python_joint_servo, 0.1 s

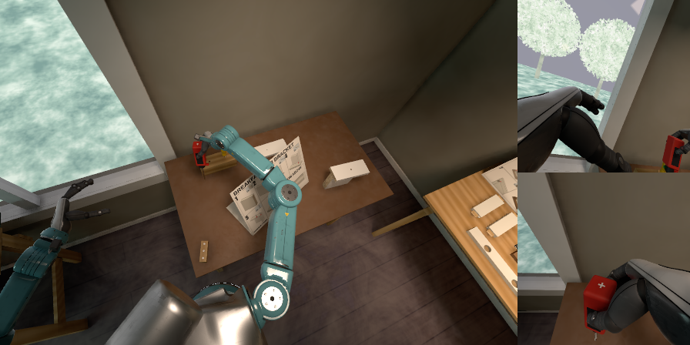R joints 96 39 -76 69 -97 65 -114, 673 -210 1055, -2 60 -80, 89 -35 -28, 36, tips 15 21 124, 22 71 125, 4 72 125. L joints 61 60 -44 120 51 -33 94, 562 151 1151, 30 -88 -38, -95 -22 -23, 96, tips 15 10 123, 21 -103 125, 4 -104 125. Torso joints 284. Base. Camera 119 -169 1910, 39 -24 -89, -40 -91 7
right.servo_j([1.683, 0.682, -1.328, 1.202, -1.693, 1.141, -1.990])
right.gripper.move(0.036)
right.move_thumb(0.015, 0.021, 0.124)
right.move_index(0.022, 0.071, 0.125)
right.move_middle(0.004, 0.072, 0.125)
left.servo_j([1.070, 1.050, -0.768, 2.092, 0.886, -0.569, 1.634])
left.gripper.move(0.096)
left.move_thumb(0.015, 0.010, 0.123)
left.move_index(0.021, -0.103, 0.125)
left.move_middle(0.004, -0.104, 0.125)
torso.move(0.284)
base.move(0.000, 0.000, 0.000)

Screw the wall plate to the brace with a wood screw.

right.servo_j([1.652, 0.711, -1.283, 1.229, -1.582, 1.159, -2.171])
right.gripper.move(0.021)
right.move_thumb(0.018, 0.053, 0.113)
right.move_index(0.020, 0.050, 0.119)
right.move_middle(0.005, 0.060, 0.121)
left.servo_j([1.069, 1.051, -0.767, 2.093, 0.885, -0.568, 1.636])
left.move_index(0.021, -0.104, 0.125)
left.move_middle(0.005, -0.104, 0.125)
